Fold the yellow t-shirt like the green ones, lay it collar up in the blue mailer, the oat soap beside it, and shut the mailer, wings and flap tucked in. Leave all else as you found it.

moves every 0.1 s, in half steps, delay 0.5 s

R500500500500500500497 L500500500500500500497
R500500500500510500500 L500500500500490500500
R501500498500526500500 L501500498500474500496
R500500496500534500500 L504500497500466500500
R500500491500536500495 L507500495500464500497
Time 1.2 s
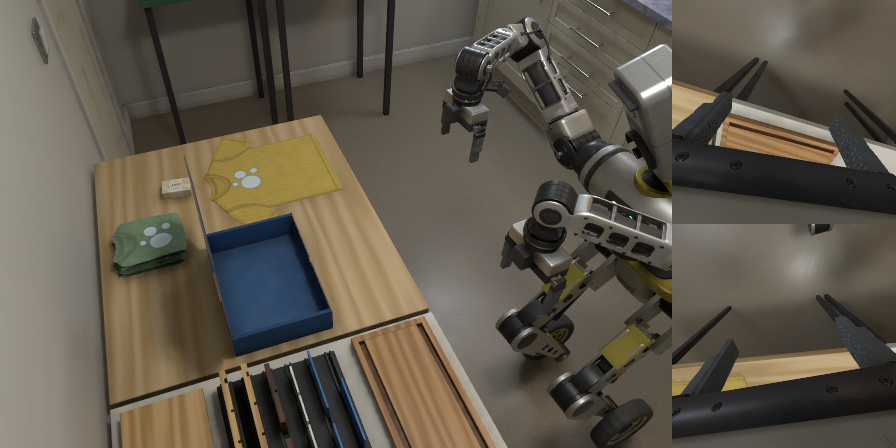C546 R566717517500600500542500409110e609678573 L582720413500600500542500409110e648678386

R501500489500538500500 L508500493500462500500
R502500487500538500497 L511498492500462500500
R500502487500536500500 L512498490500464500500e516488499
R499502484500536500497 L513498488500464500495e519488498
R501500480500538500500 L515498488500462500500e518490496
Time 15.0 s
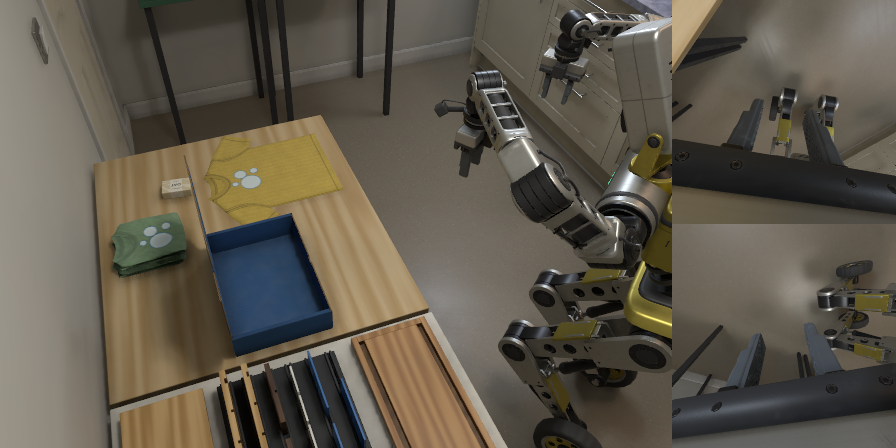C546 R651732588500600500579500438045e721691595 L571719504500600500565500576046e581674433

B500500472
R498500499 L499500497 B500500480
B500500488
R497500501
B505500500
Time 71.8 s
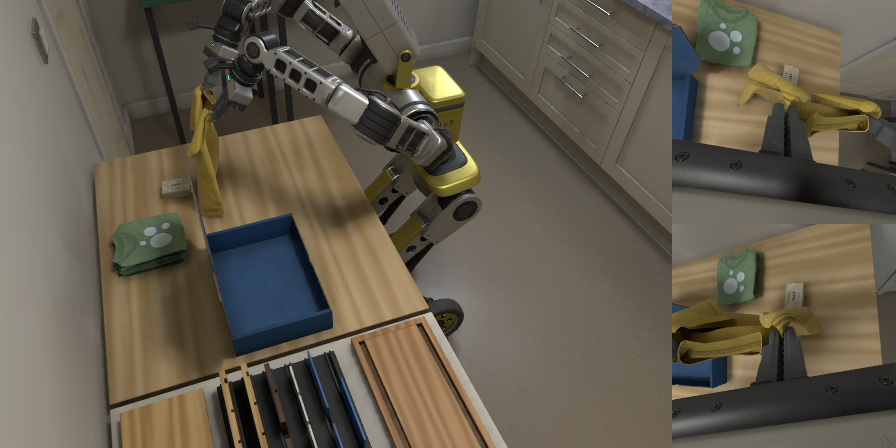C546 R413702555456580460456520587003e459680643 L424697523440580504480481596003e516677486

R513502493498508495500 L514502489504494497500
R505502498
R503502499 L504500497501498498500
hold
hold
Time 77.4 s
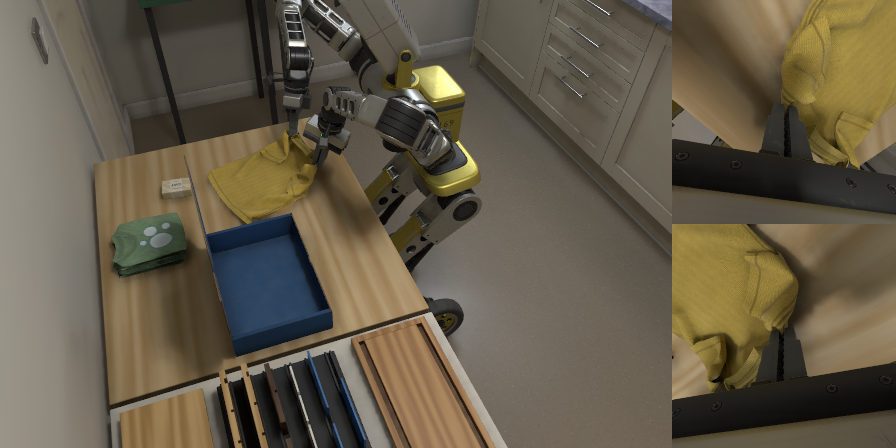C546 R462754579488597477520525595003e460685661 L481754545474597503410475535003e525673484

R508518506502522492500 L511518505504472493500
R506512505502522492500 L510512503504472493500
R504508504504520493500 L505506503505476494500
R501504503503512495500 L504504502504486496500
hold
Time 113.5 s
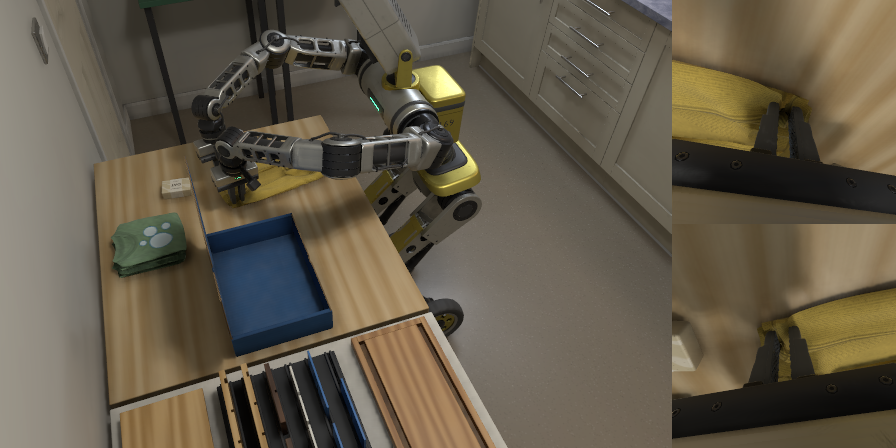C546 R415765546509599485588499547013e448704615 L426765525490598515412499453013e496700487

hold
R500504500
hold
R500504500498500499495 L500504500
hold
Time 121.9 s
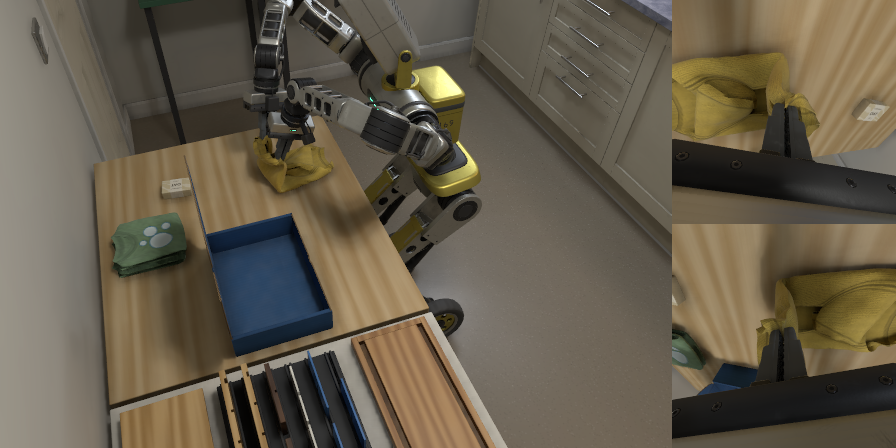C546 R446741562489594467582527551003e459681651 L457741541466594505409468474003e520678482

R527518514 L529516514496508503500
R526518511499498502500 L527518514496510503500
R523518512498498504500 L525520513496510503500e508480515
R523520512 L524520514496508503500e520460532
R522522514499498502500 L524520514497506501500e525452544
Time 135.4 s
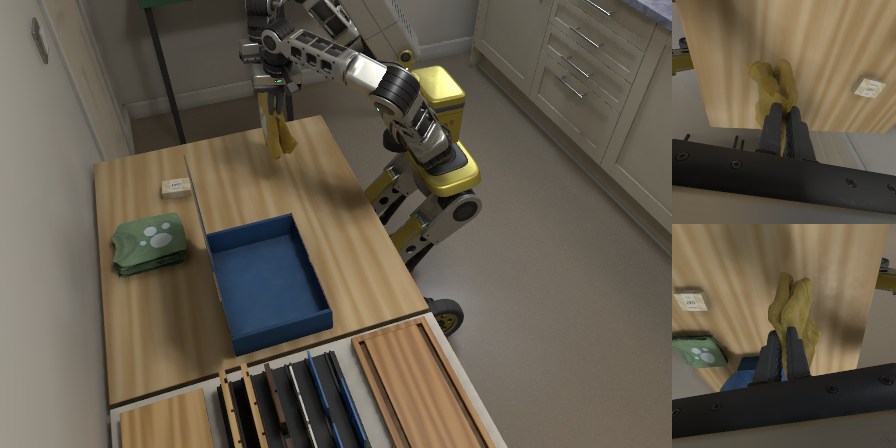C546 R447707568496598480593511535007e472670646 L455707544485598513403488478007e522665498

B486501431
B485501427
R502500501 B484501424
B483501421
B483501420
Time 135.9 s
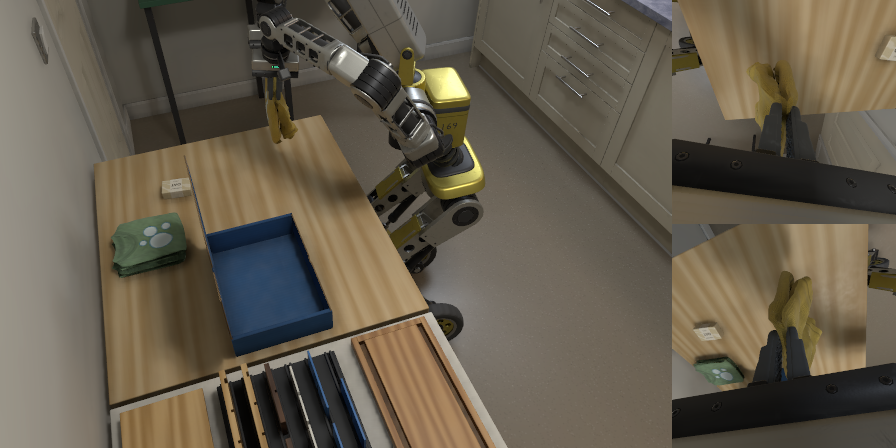C546 R451707588492598482598511517007e492670662 L454707563488598516401488497007e511664506

B484501421
L500500500 B484501423
B485501425
B485501429
B486501434
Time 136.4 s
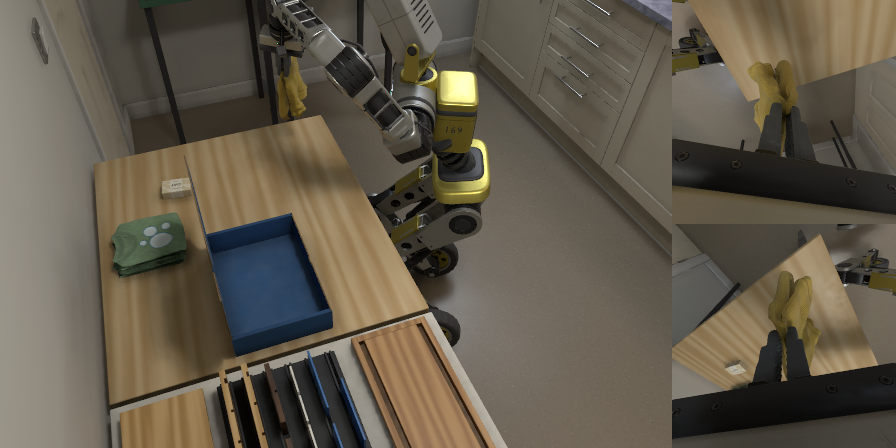C546 R465707617487598485599511488007e525670676 L460707592493598519404488526007e498664522

B488501440
B489501446
B490501454
B492500462
R498500499 L499500497 B494500471
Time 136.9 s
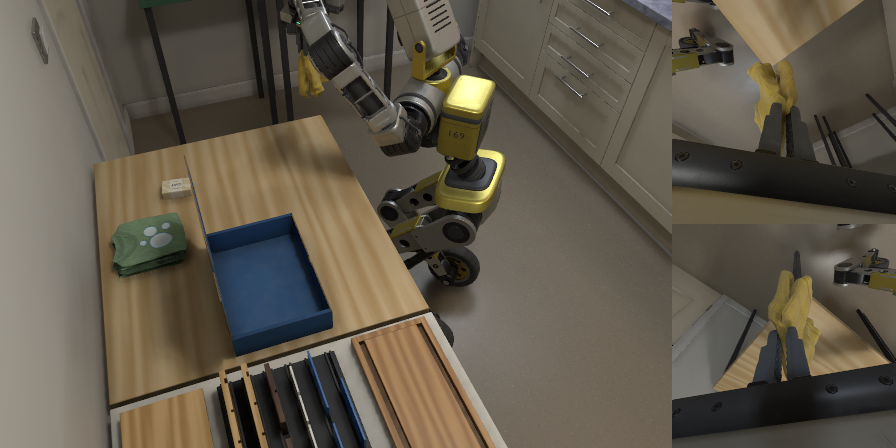C546 R485707641483598489591511460007e559670680 L474707618499598520415488552007e490664539

B496500480
B498500490
R498500499 B497500497
R498500499 L498500499 B490500500
B478500500
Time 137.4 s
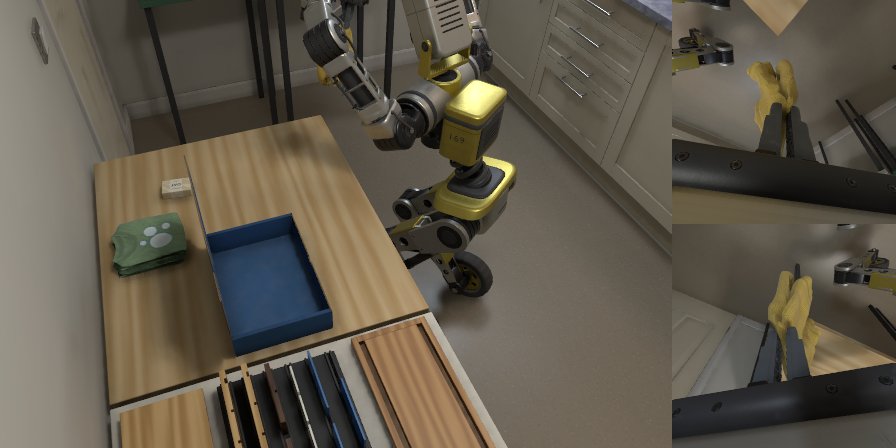C546 R502707652481598492582511444007e579670677 L487707632502598520427488567007e488664550

B466500500
B456500500
B448500500
B442500500
B438500500
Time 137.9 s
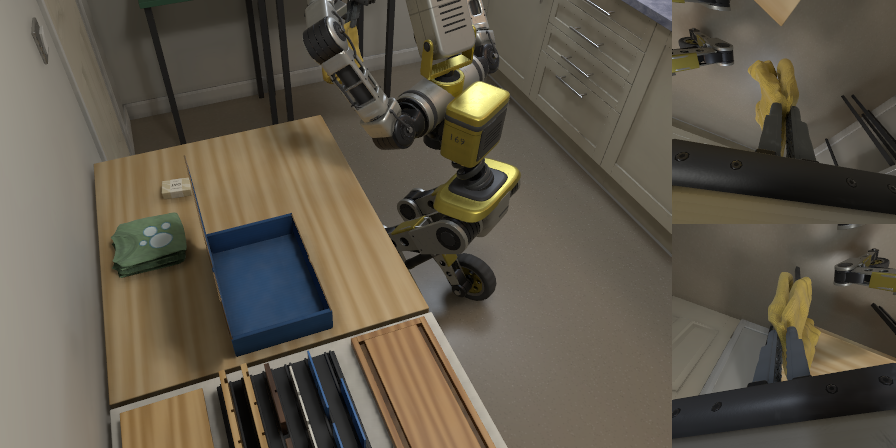C546 R505707651481598493581511442007e585670674 L490707632503598520428488568007e491665548

B436500500
B436500500
B438500500
B442500500
B448500500
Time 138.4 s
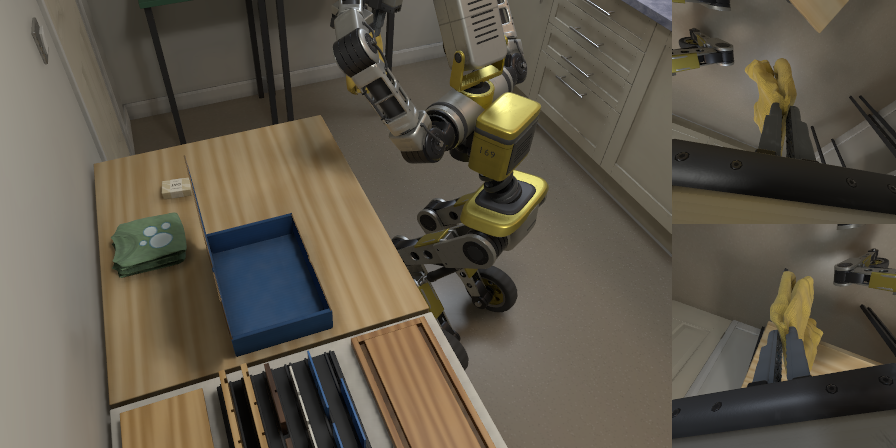C546 R529707632481598493581511442007e607670655 L514707612503598520428488568007e513665530

B456500500
B466500500
B476500500
B488500500
B497500502
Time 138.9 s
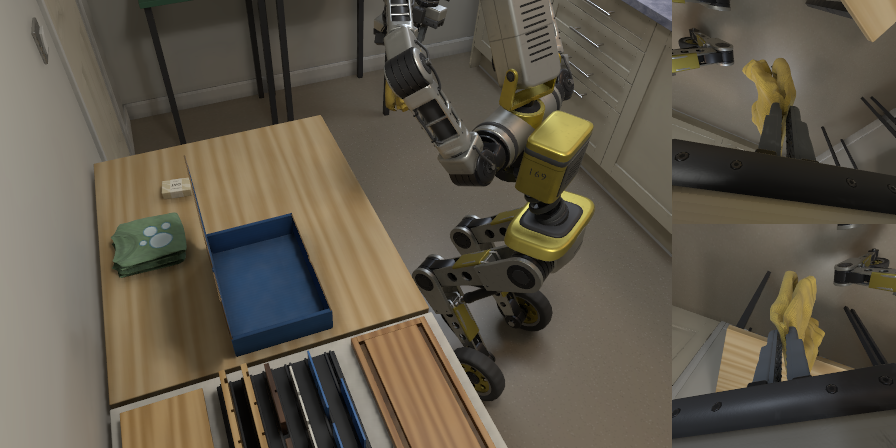C546 R553707612481598493581511442007e633670634 L538707592503598520428488568007e539665508

B501500508
B501500517
B500500527
B499500537
R498500499 B499500545
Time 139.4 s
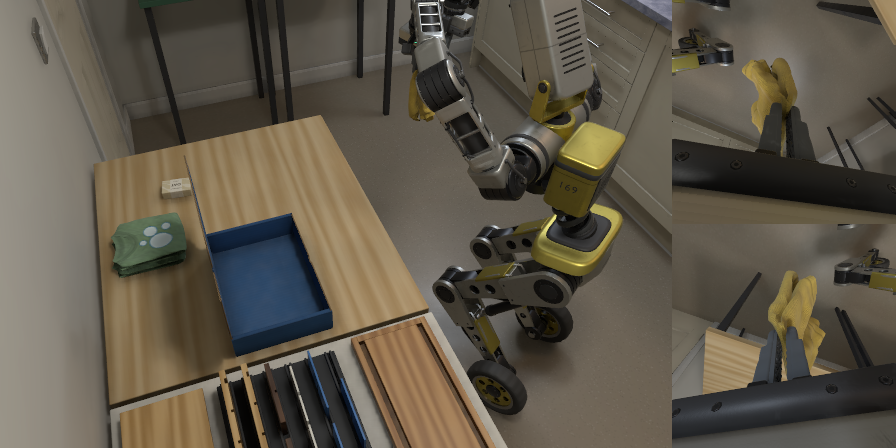C546 R564707603481598493581512442007e641670627 L549707583503598520428488568007e548665501

R499500497 L499500497 B499500552
B500500559
B500500565
B500500570
R500500500500498500500 L500500500500498500500 B500500574
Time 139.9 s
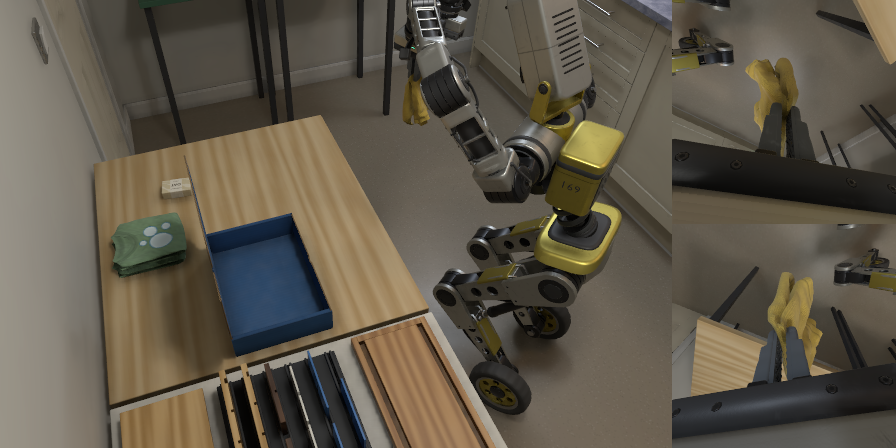C546 R556707594482598491587511452007e630670627 L543707573500598520421488560007e552665491

B500500578
B500500579
R501498498 L501498498 B500500580
B500500579
B500500578
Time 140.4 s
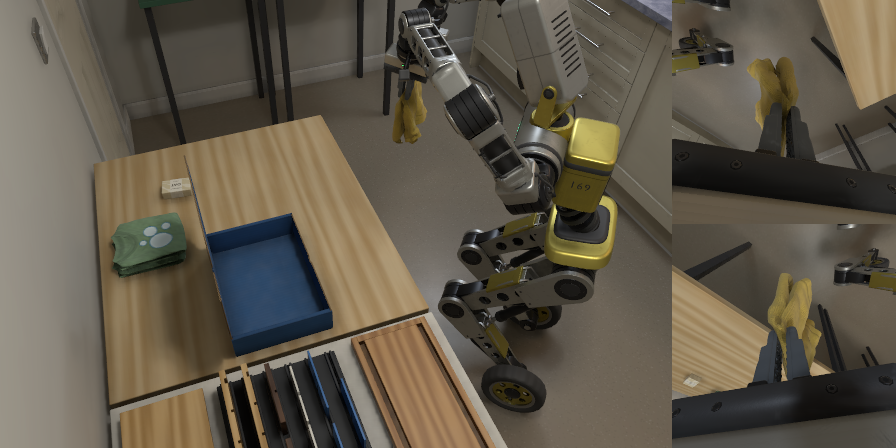C546 R543707575485598487596511473007e606670623 L535707551496598520409488540007e564665471

B500500575
B500500571
B500500566
R499500502 B500500561
L499500502 B500500554
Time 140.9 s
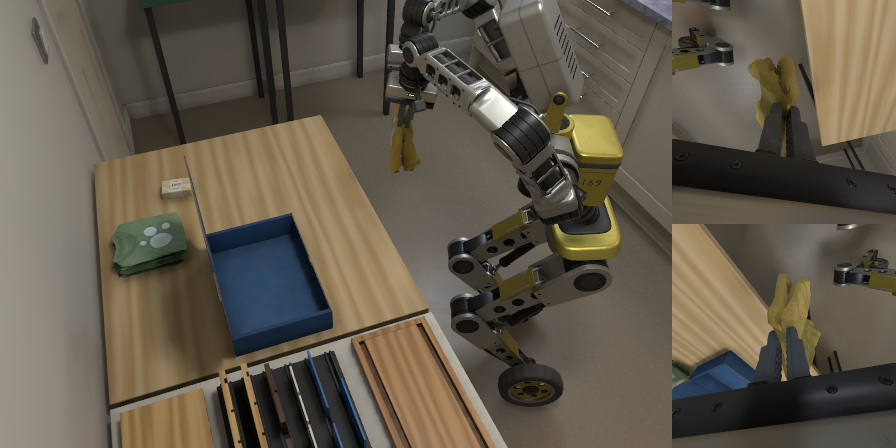C546 R534707545490598483599511503007e579670609 L534707520490598518401488510007e586665453

B500500546
B500500538
B500500530
B500500521
R499500502 B500500511
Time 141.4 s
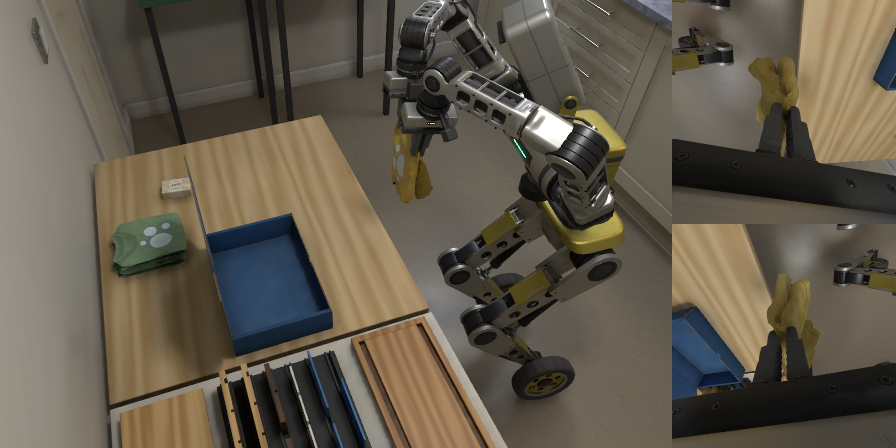C546 R534707519494598481595511529007e562670593 L540707495486598515402488485007e606665443

L499500502 B502500503
R501500503 B510500500
B523500499
R496502498 B536500500
B546500500
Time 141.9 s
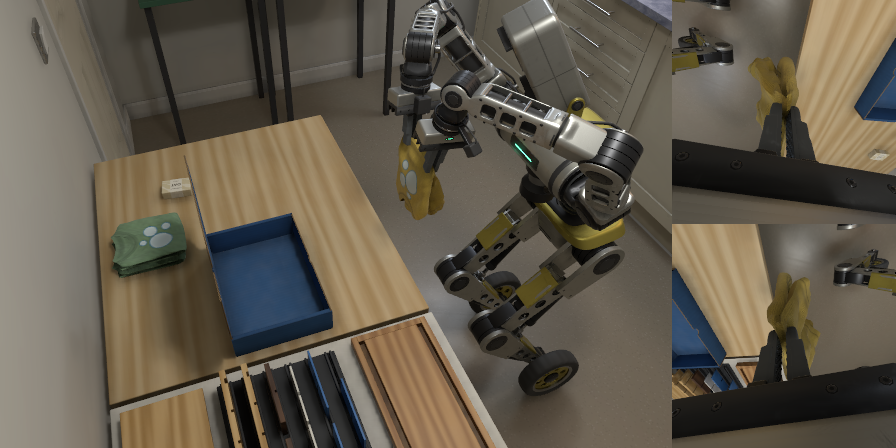C546 R536707507497598480591511540007e556670586 L545707484484598513404488473007e615665441

B554500500
B560500500
B563500500
B562500500
B560500500
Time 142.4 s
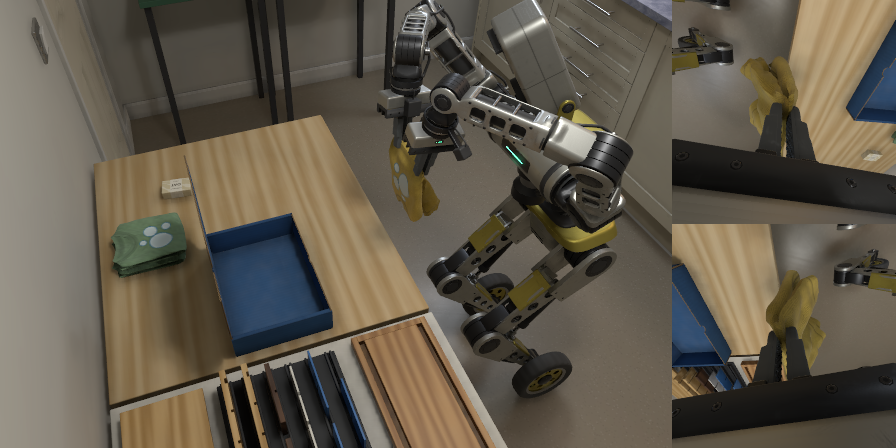C546 R525707504497598480591511540007e542670581 L534707480484598513404488473007e602664436

L502500501 B555500500
B548500500
B538500500
B527500500
B515500500
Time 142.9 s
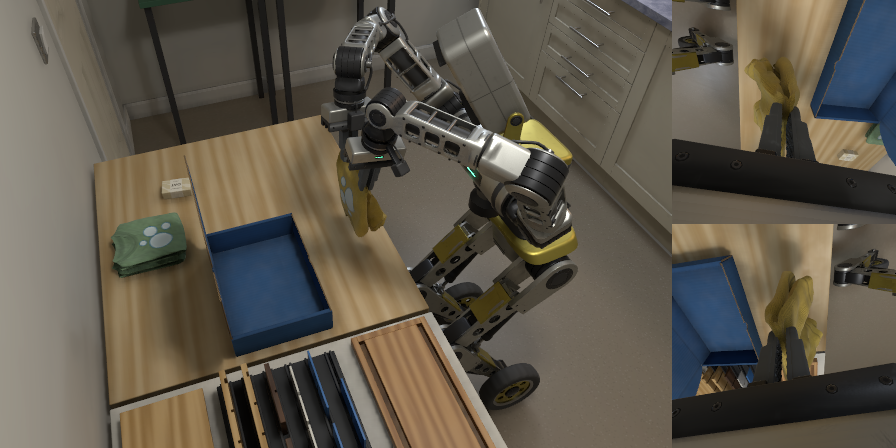C546 R494707492497598480591511540007e510670570 L502707469484598513404488473007e569664425

hold
hold
hold
hold
hold
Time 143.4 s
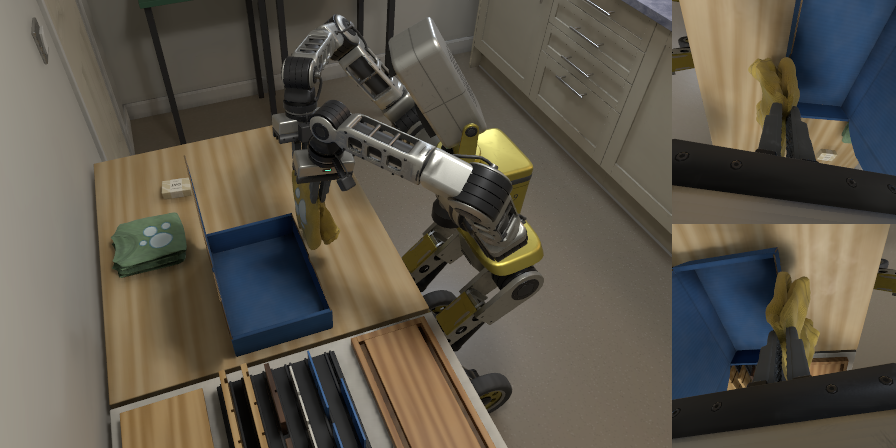C546 R472707485497598480591511540007e492670564 L481707462484598513404488473007e552664419

hold
hold
hold
hold
hold
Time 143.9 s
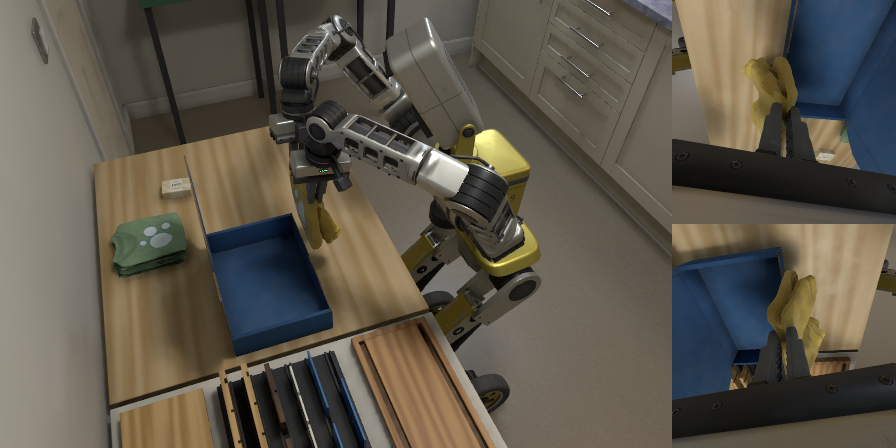C546 R473707485497598480591511540007e492670564 L482707462484598513404488473007e552664419

hold
hold
hold
hold
hold
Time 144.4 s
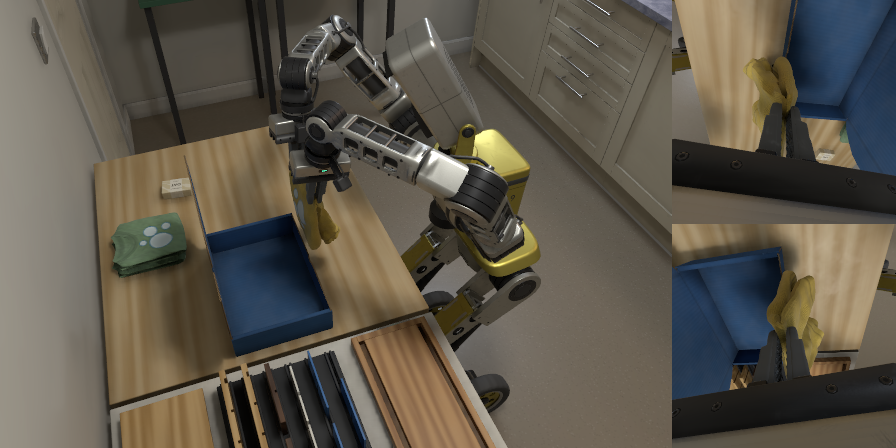C546 R473707485497598480591511540007e492670564 L482707462484598513404488473007e552664419

hold
hold
hold
hold
hold
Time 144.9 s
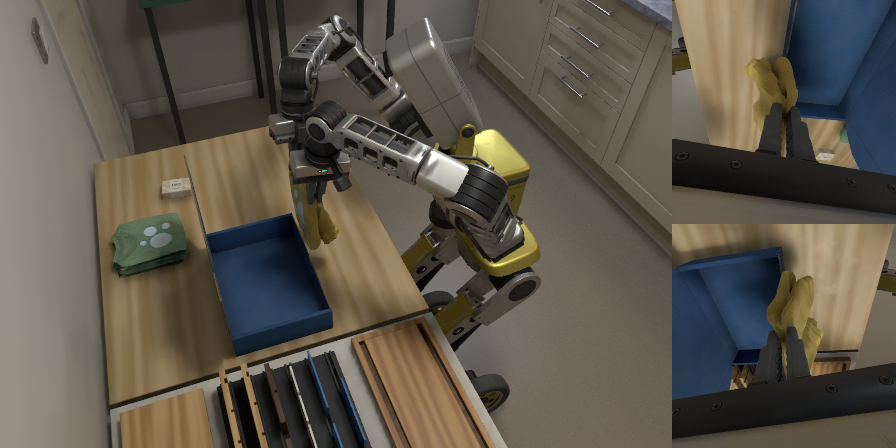C546 R473707485497598480591511540007e492670564 L482707462484598513404488473007e552664419

hold
hold
hold
hold
hold
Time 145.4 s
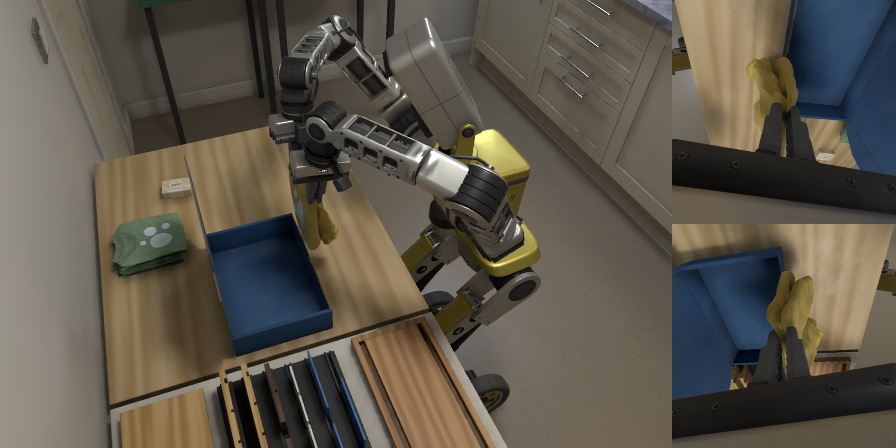C546 R473707485497598480591511540007e492670564 L482707462484598513404488473007e552664419

hold
R496500494497500505500 L496500494497500505500
R489500486496500512500 L489500486496500512500
R484500474495502513500 L484500474495500513500e508508479
R480502465495502513500 L480502465495500513500e501518471
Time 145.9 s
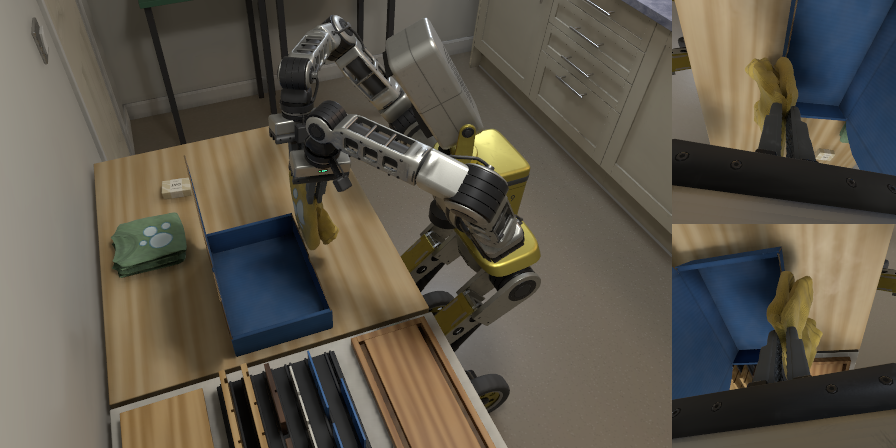C546 R473707485497598480591511540007e492670564 L482707462484598513404488473007e552664419

R474502458495500513500 L473502455495500513500e502518470
R472502450495500515500 L470502449495500513500e504514475
R467502445495502515500 L467502445495502513500e506512479
R465504444495502513500 L465504442495500513500
R464506443495500513500 L462504443495500515500
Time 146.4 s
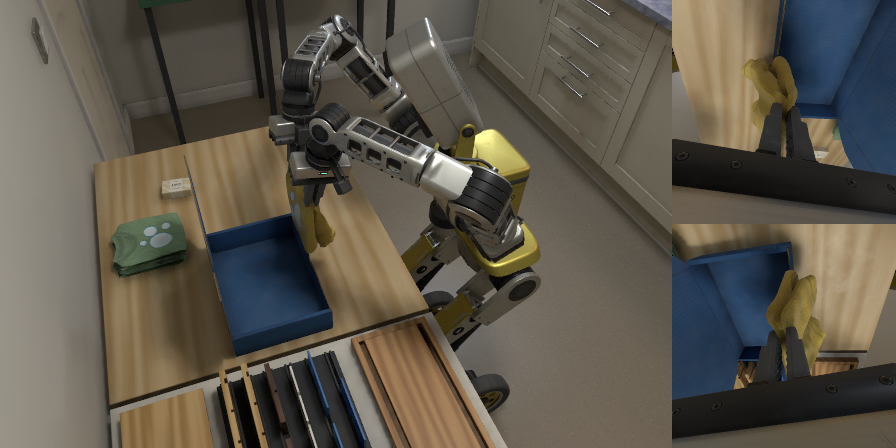C546 R470707481489597477590519539007e493669561 L479707458477597510406480474007e553666415

R463504445495500515500 L463504445495500515500
R464504451495502515500 L464504448495500513500
R466504456495502513500 L464504455495500513500
R468504466495502513500 L468504466495500513500
R471504474495500513500 L471506474495500513500
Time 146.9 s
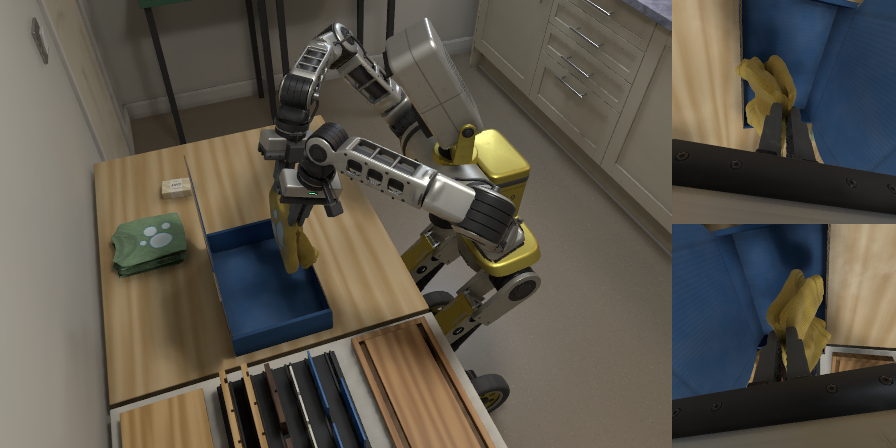C546 R462708466476593473587533537007e493670548 L470708443464593506409467475007e554670409

R473506482495500511500 L473508482496500512500
R475510487495500509500 L475510487495500509500
R475516492495500509500 L475514492495500509500
R477520493497500510500 L475518492498500508500
R475520492498500508500 L475522492498500508500
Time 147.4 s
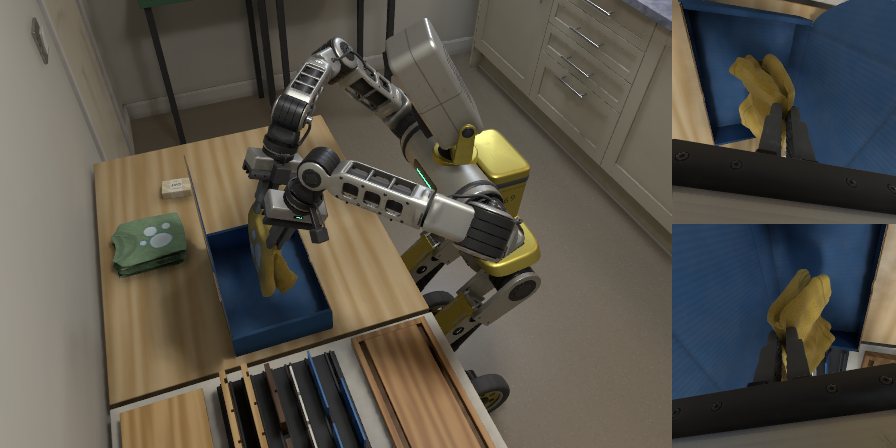C546 R452709454463588469582546534007e493672539 L460709430452587502415453478007e553674405

R478524491498500508500 L476524490498500508500
R477526493496500507500 L477526493498500508500
R479526494496500507500 L479526494496500507500
R478526495498500508500 L480526495496500507500
R480526495498500508500 L480526495498500508500
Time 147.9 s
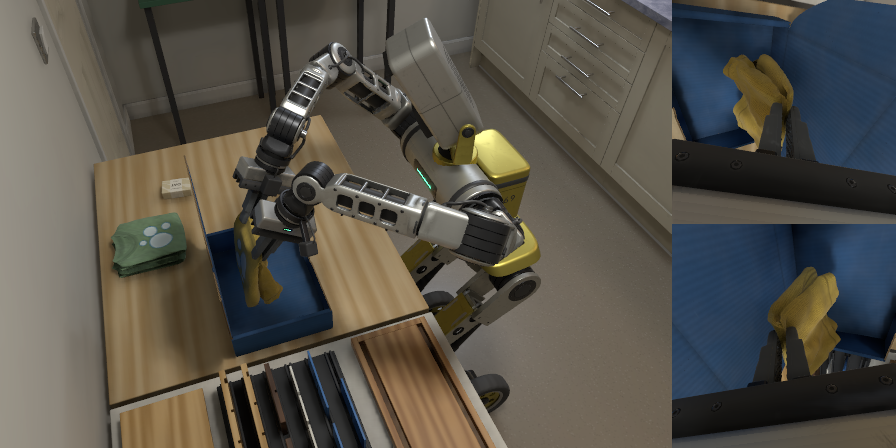C546 R446713451457584467578553532007e491674538 L454713427446584500418447479007e551676404

R483524494496500507500 L483524494498500508500e492516489
R485522495496500507500 L485522495496500507500e492516489
R487518498498500508500 L487518495498500508500
R489516499498500508500 L488514496497500510500
R492510498498500508500 L494512499498500508500
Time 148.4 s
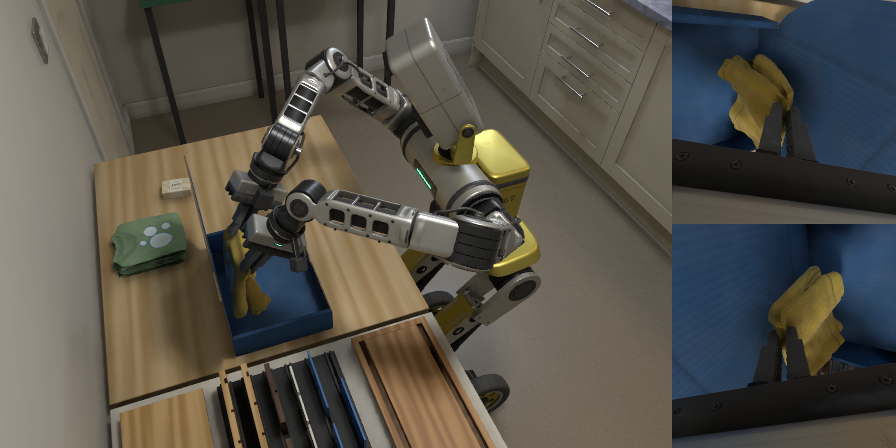C546 R439720449451580465574559531007e489677537 L448720426440580498422440481007e549678403

R495504497498500508500 L496506500499500506500e499510493
R498500499 L498502499498500504500e499510493
R500500500499500502500
hold
hold
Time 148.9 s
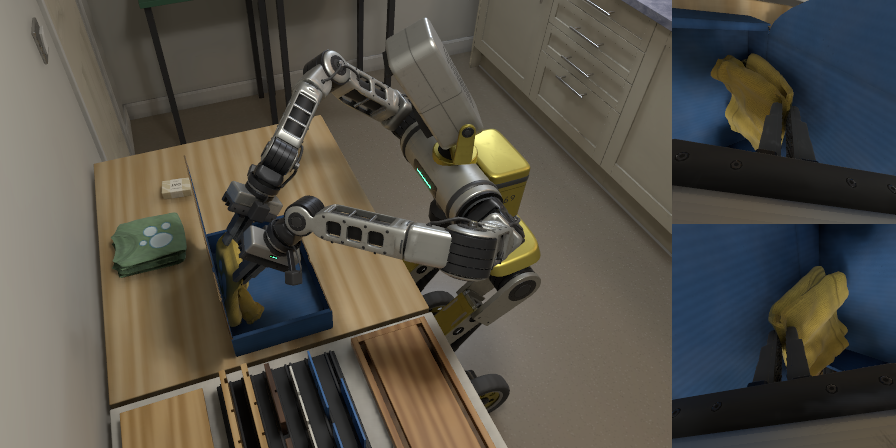C546 R436726448446575463570565530007e488677537 L444726424434575496427434482007e548681401

hold
hold
hold
hold
hold
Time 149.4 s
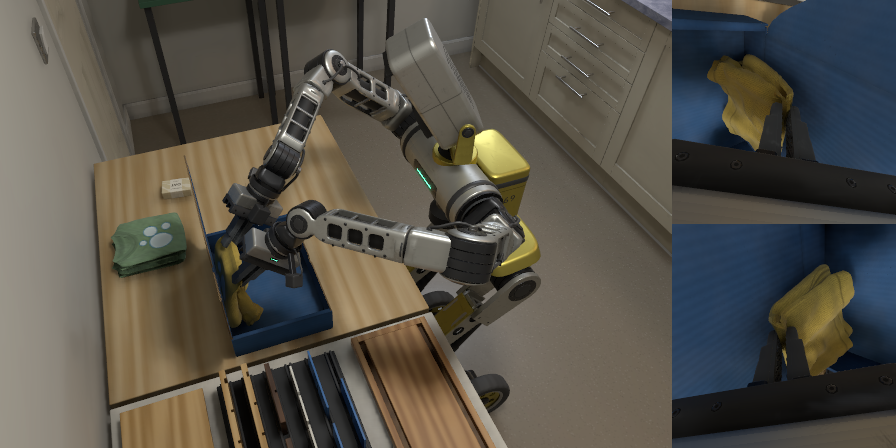C546 R435726448443573462568568529007e489677537 L443726424432573495428433483007e548682400

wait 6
R505504503 L504504502
R512510504501500498500 L510510503501500498500
R517514506502500496500 L518514505
R523520507 L523520507501500498500
R525522508499500497500 L527522509502500496500
R527522509500500496500 L527522509500500496500e511508488
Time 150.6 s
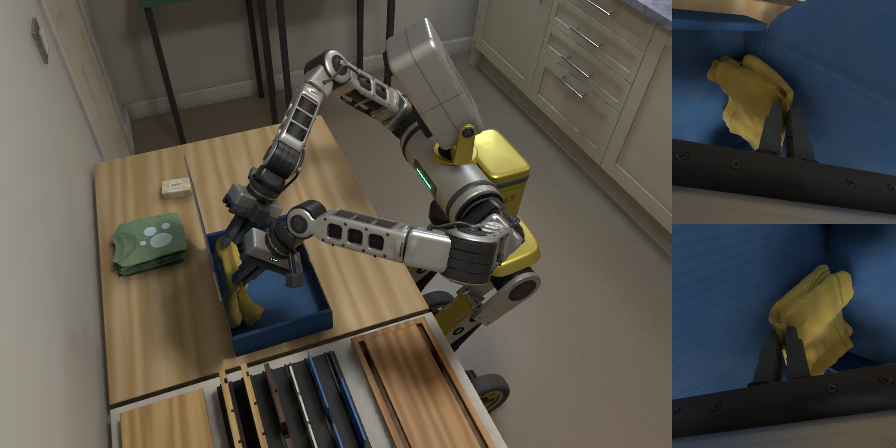C546 R435726448443573462568567529007e489677537 L443726424432573495428433483007e548682400

R527520509503500495500 L528522507501500494500e506516483
R527520509504500493500 L528522507504500493500e507514486
R529520510503500490500 L529520510505500491500
R530520511503500490500 L529518510503500490500
R529520510504500493500 L529518510502500492500
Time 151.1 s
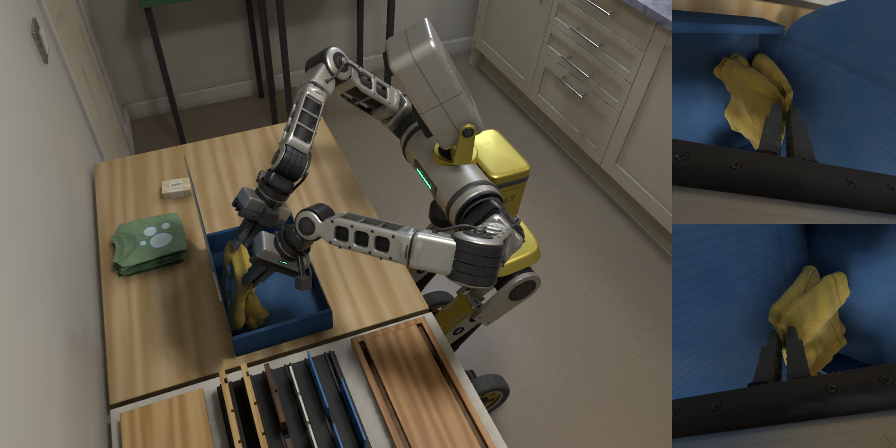C546 R441731450445575463570565529007e490675539 L449731426434575496427434482007e551683398

R529520510504500493500e506494501 L531522509503500490500
R529520510503500490500e504494502 L529522508503500490500
R527520509503500490500 L527520509503500490500
R525522508504500488500 L525522508503500490500
R527524509505500487500 L525524508504500488500
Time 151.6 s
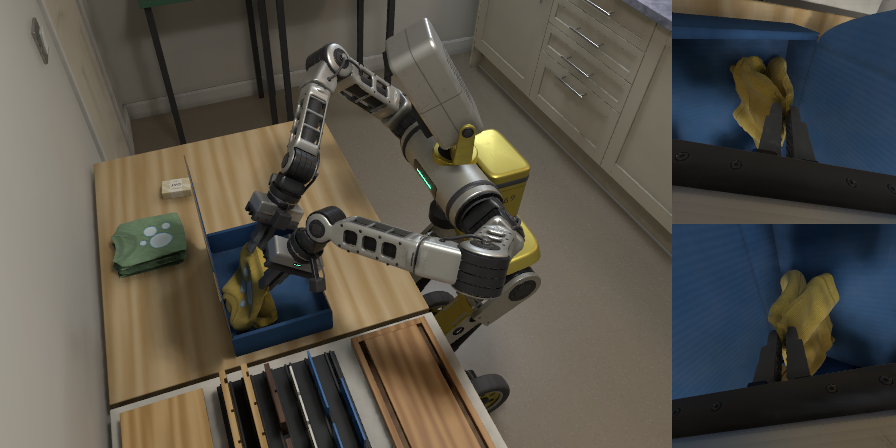C546 R450737453452580465575559531007e490674540 L458737429440580498422441481007e553685395

R527524509505500487500 L525522508505500487500
R525522508505500487500 L524522510505500487500
R523522507505500487500 L525522508505500487500
R521524506505500487500 L523522507505500487500
R520522505504500488500 L521522508505500487500
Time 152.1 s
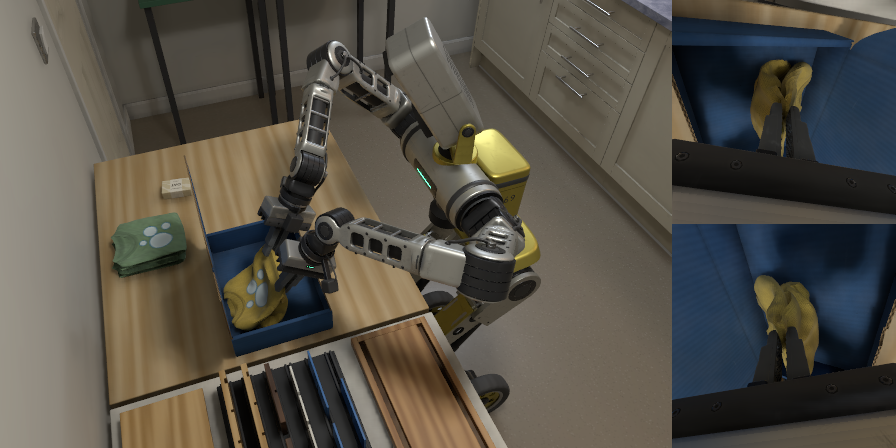C546 R456742455459585467580551533007e489674541 L465743431447585500417448479007e554686394

R519522507504500488500 L517524506505500487500
R517524506504500488500 L515524505504500488500
R513524505504500488500 L513524505503500490500
R512524504505500491500 L513524505503500490500
R512524504504500493500 L512524504503500490500
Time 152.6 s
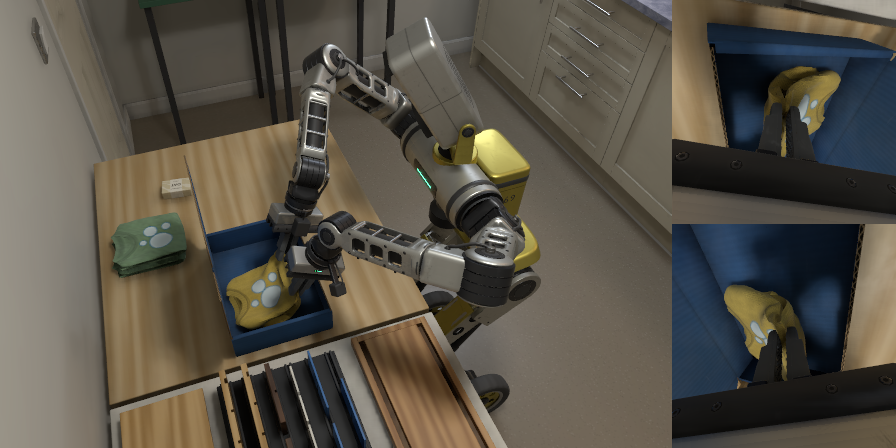C546 R463749457471591471586538535007e487677541 L472749434459591504411461477007e554687393

R512524504502500492500 L510524503502500492500
R510522503503500490500 L508522502502500492500
R505516503503500490500 L508516502505500491500
R505510503502500492500 L506510501504500493500
L502504501502500496500
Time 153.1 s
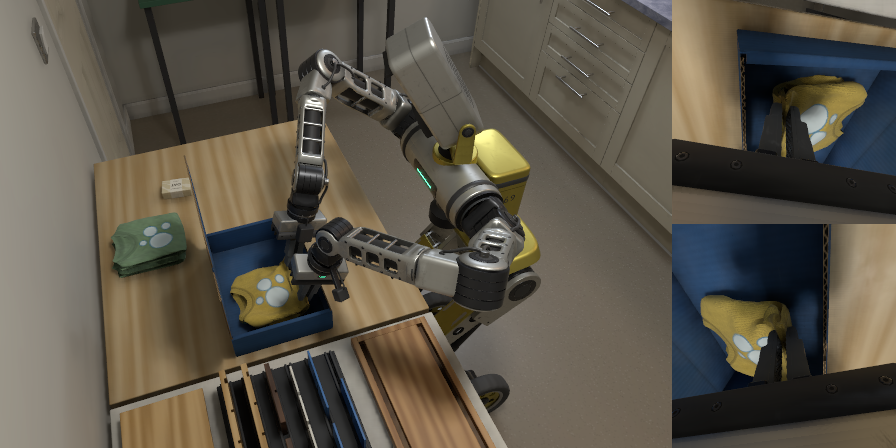C546 R467756459479595475589529536007e485680541 L475756435468595507407471476007e552689392

R500500500501500498500
hold
hold
hold
hold
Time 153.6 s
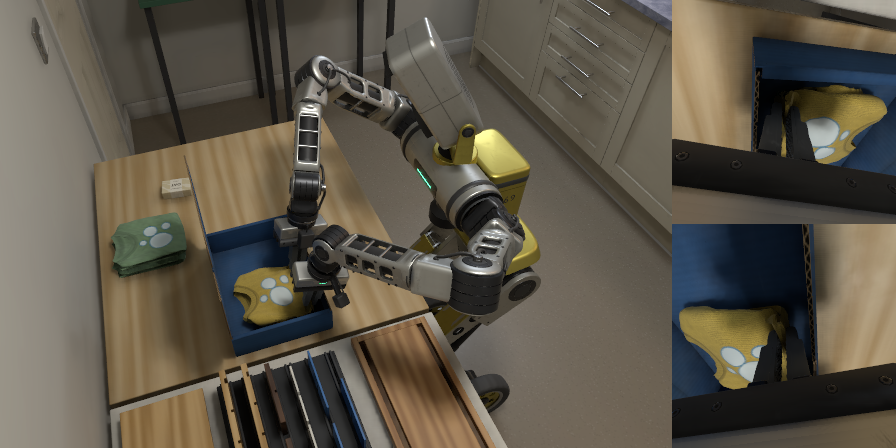C546 R469760460486596476591522536007e482683540 L477760436475596510406478475007e550691392

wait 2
R498502499500500500506 L498500499500500500507
R495502497 L495502497
R492502498500500500507 L495502497500500500506
R494500499 L494500499
R496500498 L494500499
R496496498501500498500 L495496497500500496500
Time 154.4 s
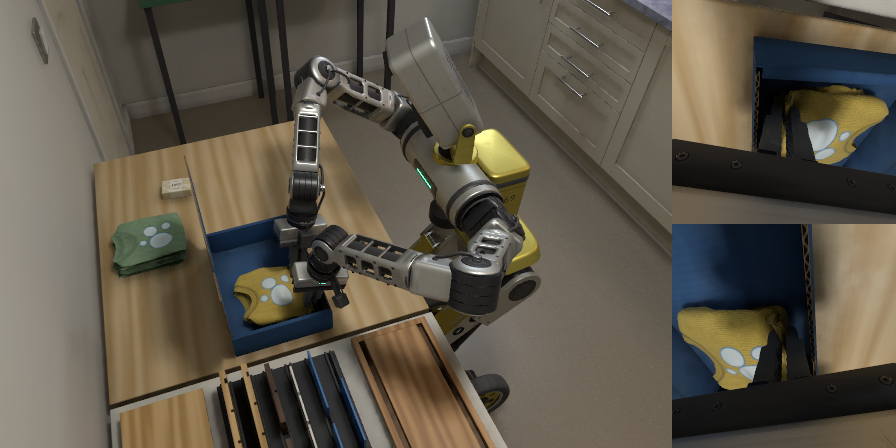C546 R469760459486596477591522536013e482683540 L477760436474596510406478475014e550691392

R496490498503500495500 L496488498501500494500
R498480499503500495500 L497480501503500495500
R498474499501500494503 L498474499503500495503
R498468499501500494500 L500470500501500494500
R499466502503500495500 L500466500501500494500
